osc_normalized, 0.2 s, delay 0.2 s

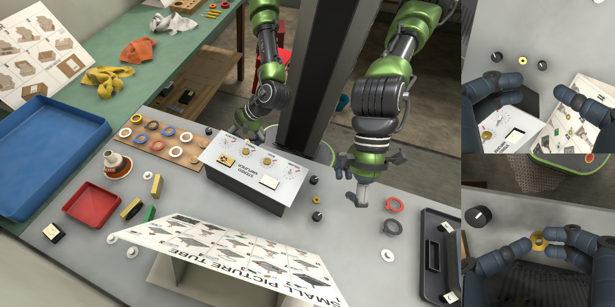R 389 -75 30, 0 0 -100, -36 93 0, 12, tips 0 -15 129, 12 13 130, -12 14 130. L 482 250 166, 0 0 -100, 86 51 0, 34, tips 0 26 129, 12 -25 130, -12 -25 131. Base. Camera 854 176 703, -48 -33 -81, -53 85 -4

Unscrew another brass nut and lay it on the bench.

[-0.002, 0.000, -0.008, 0.000, 0.000, 0.000, 1.00, 0.000, 0.000, 0.000, 0.000, 0.000, 0.000, 0.000, 0.000, 0.000, 0.000, 0.000, 0.000, 0.000, 0.000, 0.000, 0.46, 0.000, 0.000, 0.000, 0.000, 0.000, 0.000, 0.000, 0.000, 0.000, 0.000, 0.000, 0.000]
